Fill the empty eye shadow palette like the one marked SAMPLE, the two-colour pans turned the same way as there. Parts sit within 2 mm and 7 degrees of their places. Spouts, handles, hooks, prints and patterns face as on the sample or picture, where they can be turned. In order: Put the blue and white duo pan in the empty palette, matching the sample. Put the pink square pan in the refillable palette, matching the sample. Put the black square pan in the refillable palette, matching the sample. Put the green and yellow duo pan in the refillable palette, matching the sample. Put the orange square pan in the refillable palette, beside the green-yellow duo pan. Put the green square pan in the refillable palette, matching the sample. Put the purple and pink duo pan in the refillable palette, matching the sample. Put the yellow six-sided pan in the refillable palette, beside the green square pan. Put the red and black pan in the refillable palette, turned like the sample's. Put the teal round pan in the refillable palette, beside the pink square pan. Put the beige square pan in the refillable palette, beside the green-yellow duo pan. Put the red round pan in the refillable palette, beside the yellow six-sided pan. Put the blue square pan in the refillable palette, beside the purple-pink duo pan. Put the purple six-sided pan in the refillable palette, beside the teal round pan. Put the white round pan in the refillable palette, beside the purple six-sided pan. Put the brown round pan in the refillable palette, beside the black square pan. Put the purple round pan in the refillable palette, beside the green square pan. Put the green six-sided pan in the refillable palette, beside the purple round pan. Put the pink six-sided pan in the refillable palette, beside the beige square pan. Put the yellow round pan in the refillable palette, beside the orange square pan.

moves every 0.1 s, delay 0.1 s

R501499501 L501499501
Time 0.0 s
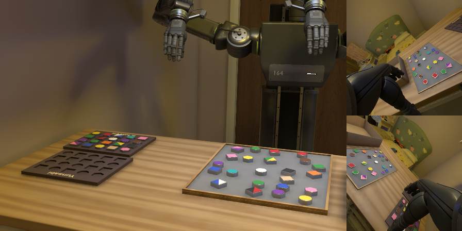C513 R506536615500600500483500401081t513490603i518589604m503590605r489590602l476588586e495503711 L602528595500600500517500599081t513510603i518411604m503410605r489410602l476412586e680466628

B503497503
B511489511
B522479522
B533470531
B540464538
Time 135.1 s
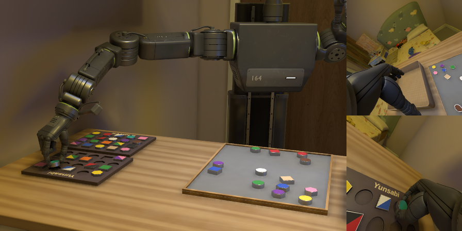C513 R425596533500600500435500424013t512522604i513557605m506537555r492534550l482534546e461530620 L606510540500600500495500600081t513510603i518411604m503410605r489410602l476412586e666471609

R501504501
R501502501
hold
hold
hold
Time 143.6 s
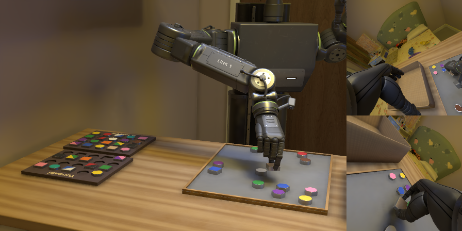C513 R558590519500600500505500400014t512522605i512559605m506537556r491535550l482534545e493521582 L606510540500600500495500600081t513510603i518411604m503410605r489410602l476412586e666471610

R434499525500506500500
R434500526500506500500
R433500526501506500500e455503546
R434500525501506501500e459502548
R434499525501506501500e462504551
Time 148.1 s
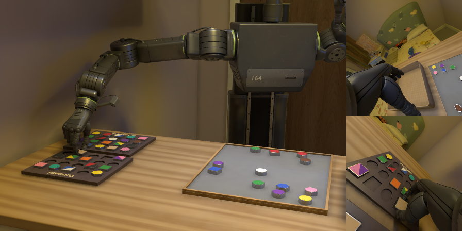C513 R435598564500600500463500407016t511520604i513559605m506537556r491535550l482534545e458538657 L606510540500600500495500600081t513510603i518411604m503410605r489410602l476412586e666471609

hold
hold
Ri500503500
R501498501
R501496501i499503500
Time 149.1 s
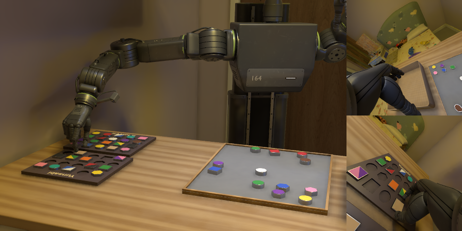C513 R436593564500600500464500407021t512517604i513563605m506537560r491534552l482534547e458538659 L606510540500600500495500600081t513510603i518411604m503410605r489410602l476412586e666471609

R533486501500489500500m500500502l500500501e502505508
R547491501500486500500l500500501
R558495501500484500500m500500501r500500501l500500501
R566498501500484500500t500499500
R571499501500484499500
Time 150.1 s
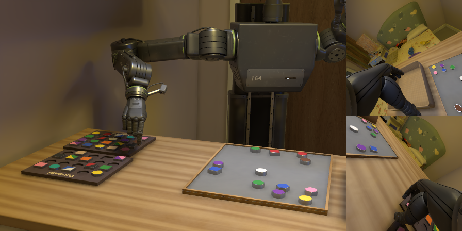C513 R483589564499600500504500400022t512515604i513563605m506537562r491533556l482534549e458537657 L606510540500600500495500600081t513510603i518411604m503410605r489410602l476412586e666471609

R574500502500484499500
R574499501500484499500
R574499501500484499500
R573499501500484499500
R573500501500484499500
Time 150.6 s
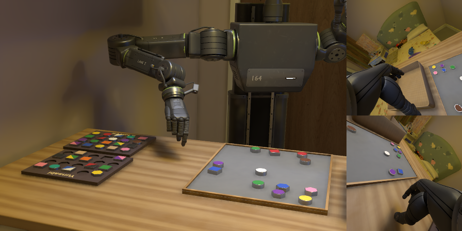C513 R512589563500600500526500404022t512515604i513563605m506537562r491533556l482533550e457532641 L606510540500600500495500600081t513510603i518411604m503410605r489410602l476412586e666471609

R573500501500485499500e512482435 Le500500500
R573499502500486499500
R572499502500488500500
R572499502499490500500
R573499501499492500500e542485425
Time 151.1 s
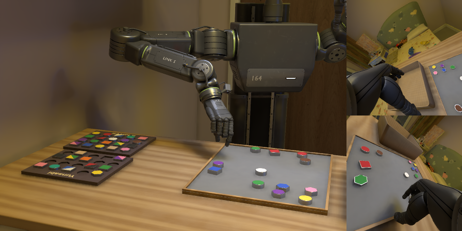C513 R541590563499600500544501410022t512515604i513563605m506537562r491533556l482533550e464525613 L606510540500600500495500600081t513510603i518411604m503410605r489410602l476412586e666471609

R574499501500493499500
R573499502500495499500
R573499502500496499500
R572500502e564501446
R570502502e566503453
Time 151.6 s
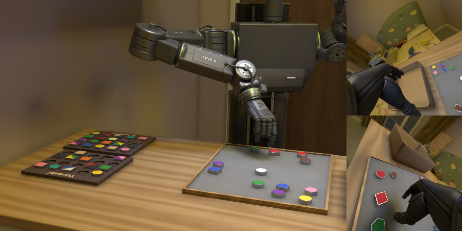C513 R571590563499600500550501414022t512515604i513563605m506537562r491533556l482533550e487523586 L606510540500600500495500600081t513510603i518411604m503410605r489410602l476412586e666471609

R563505502e564503462
R553508502
R540510501
R526511501
R515508501
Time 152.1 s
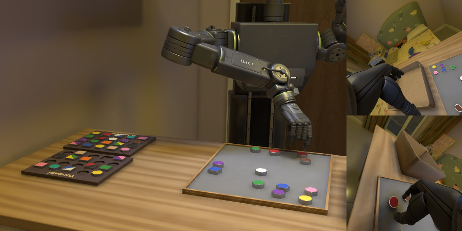C513 R592593563500600501551501414022t512515604i513563605m506537562r491533556l482533550e508525574 L606510540500600500495500600081t513510603i518411604m503410605r489410602l476412586e666470609

R507505501
R502503501
hold
hold
hold
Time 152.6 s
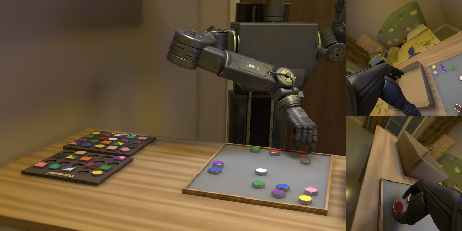C513 R593595563500600500551500414022t512515604i513563605m506537562r491533556l482533550e510527573 L606510540500600500495500600081t513510603i518411604m503410605r489410602l476412586e666470610

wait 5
R499504500
R499508500t501502500i500498500
R500510500t501504500
R500508500t501506500i500495500m500500498r500500498l501500498
R500505501t500501500i499500500m499500500r500501500l501500500
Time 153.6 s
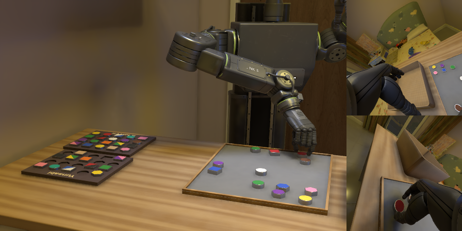C513 R593597563500600500551500414019t513517604i513561605m506537562r491533556l482533550e510529573 L606510540500600500495500600081t513510603i518411604m503410605r489410602l476412586e666470609

Rt500505499i500496499m500500499r500501499l500500499
Rt500498500i500501500m500500501r500500501l500500501
Rt500499500
Rt500503500i500497500r500500499
Rt500506499i500495499m500500498r500500498l500500498
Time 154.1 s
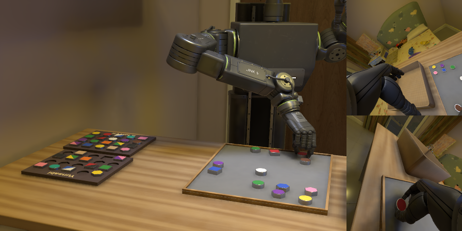C513 R593598563500600500551500414016t513520604i513559605m505537562r492534555l482533550e510529573 L606510540500600500495500600081t513510603i518411604m503410605r489410602l476412586e666470609

Rm500500497r500500497
Rt500505499i500495499
Rm500500497r500500498l501500498
Ri501495500r500500498
Rm500500497l500501498
Rr500501498
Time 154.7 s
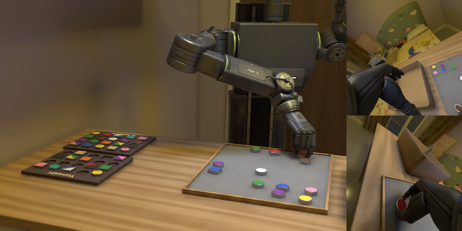C513 R593598563500600500551500414015t513521604i513559605m506537557r492533551l482533546e510529573 L606510540500600500495500600081t513510603i518411604m503410605r489410602l476412586e666470609

R500497501
R500491501
R497485500500501500500
R491482499500504500500
R481481496500509500500e485486506
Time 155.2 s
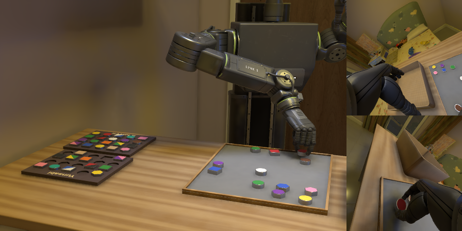C513 R592594563500600500550500413015t513521604i513559605m506537556r492534550l482534545e508527574 L606510540500600500495500600081t513510603i518411604m503410605r489410602l476412586e666470609

R468483493500514500500e477486510
R454487489500518500500
R441492486500520500500
R432496485500521500500
R428498484500521501500e446500535
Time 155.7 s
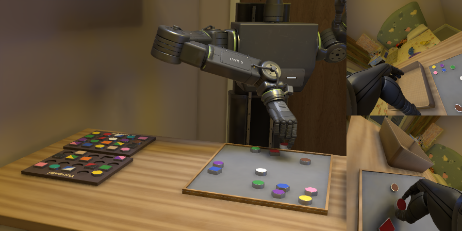C513 R574590558501600500528500404015t513521604i513559605m506537556r492534550l482534545e493524581 L606510540500600500495500600081t513510603i518411604m503410605r489410602l476412586e666470610

R427499483500521501500t501506499i501494498r500501499e450500538
R427500483500521501500e452501541
R427499483500521501500e457500542
R427500483500521501500e462501542
R427500483500521501500e466502542
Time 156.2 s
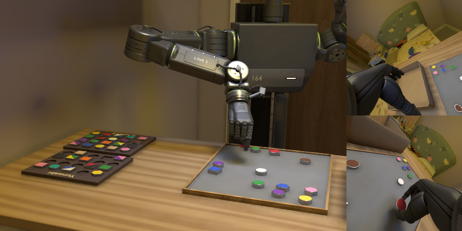C513 R544589551501600500499500400015t513520604i513558605m506537556r492535549l482534545e474524598 L606510540500600500495500600081t513510603i518411604m503410605r489410602l476412586e666471610

R427500483500520501500e471505541
R427499483500521501500e476505538
R427499483500521501500e479505535
R427499483499521501500e484506531
R427499484499521501500e487503528
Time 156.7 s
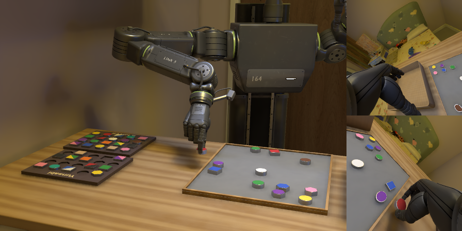C513 R514590544501600501470501405015t513520604i513558605m506537556r492535549l482534545e464526614 L606510540500600500495500600081t513510603i518411604m503410605r489410602l476412586e666470609

R427499483499521501500
R427499483500521501500
R428499483500520500500
R428499483500520501500
R428499483500521501500i500495499
